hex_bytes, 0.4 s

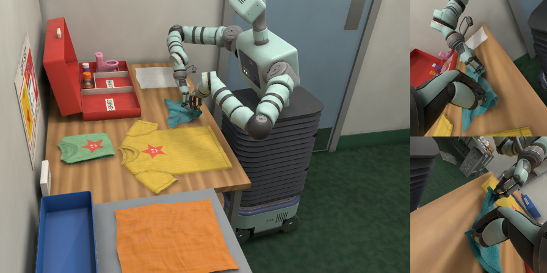R -33 879 1623, 0 100 0, 24 0 -97, 1, tips 14 35 102, 18 48 104, 3 50 104. L 21 834 1492, 0 100 0, 58 0 -81, 0, tips 13 -35 103, 18 -48 105, 4 -48 105. Base. Camera 1671, 4 55 84, 100 -7 0

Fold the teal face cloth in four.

8007FF7E0800800800FFF80080F7F97F77F07FA7FF7F07FE8017FC80180080280FFE7800800800800800800800800800800800800
